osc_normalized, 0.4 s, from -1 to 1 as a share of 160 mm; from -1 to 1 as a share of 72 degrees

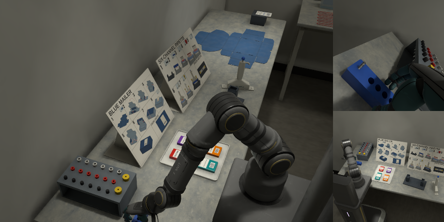R 415 242 34, 0 0 -100, 100 2 0, 44, tips 13 12 105, 18 68 106, 4 68 105. Base. Camera 104 736 991, 30 -72 -63, -92 -40 2

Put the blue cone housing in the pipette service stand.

[0.000, -0.001, -0.004, 0.000, 0.000, 0.000, 0.28, 0.001, 0.026, 0.000, 0.000, -0.046, 0.000, 0.000, -0.036, 0.000, 0.000, 0.000, 0.000]
